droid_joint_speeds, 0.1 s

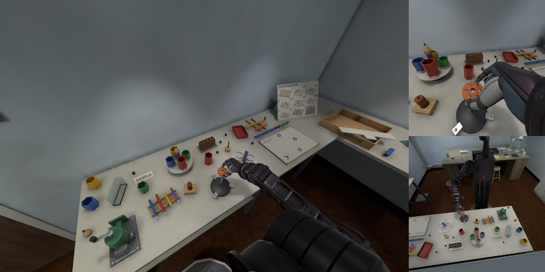R joints -28 41 16 124 34 -50 64, 394 -310 157, 35 47 -81, 80 -60 0, 28, tips 13 10 105, 13 64 105, 5 38 53, -8 36 47, -18 35 43. Torso joints 762. Base. Head -31 42. Camera 122 -46 710, 64 -38 -67, -51 -86 0

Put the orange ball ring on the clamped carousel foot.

[-0.02, -0.02, -0.01, -0.05, 0.00, 0.07, -0.04, 0.84, 0.000, 0.000, 0.000, 0.000, 0.000, 0.000, 0.000, 0.000, 0.000, 0.000, 0.000, 0.000, 0.000, 0.000, 0.000, 0.000, 0.000, 0.000, 0.00, 0.00, 0.00]
